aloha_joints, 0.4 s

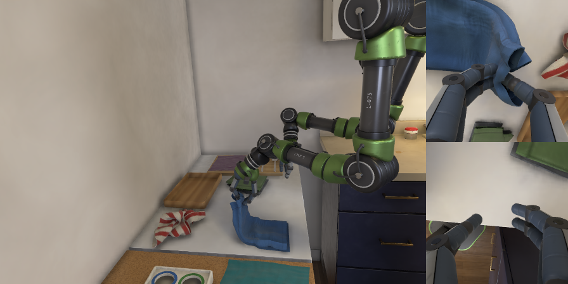R joints -12 10 89 37 -109 63, 503 -64 132, 16 7 -98, 70 -71 6, 42, tips 0 -30 145, 12 29 146, -12 29 146. L joints -9 -7 103 -37 -59 -129, 503 230 119, 15 10 -98, 82 54 18, 1, tips 0 11 144, 12 -7 145, -12 -8 145. Torso joints 767. Base. Camera -167 997 644, 70 -66 -27, -71 -70 -9
[-0.155, -0.128, 1.794, -0.644, -1.038, -2.259, 0.01, 0.000, 0.011, 0.144, 0.012, -0.007, 0.145, -0.012, -0.008, 0.145, -0.203, 0.167, 1.547, 0.648, -1.903, 1.094, 0.34, 0.000, -0.030, 0.145, 0.012, 0.029, 0.146, -0.012, 0.029, 0.146, 0.767, 0.000, 0.000, 0.000]

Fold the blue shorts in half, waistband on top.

[-0.336, -0.266, 1.860, -0.917, -1.032, -1.966, 0.00, 0.000, -0.016, 0.128, 0.012, 0.013, 0.134, -0.012, 0.013, 0.134, -0.203, 0.168, 1.546, 0.648, -1.903, 1.094, 0.34, 0.000, -0.031, 0.145, 0.012, 0.029, 0.146, -0.012, 0.029, 0.146, 0.767, 0.000, 0.000, 0.000]
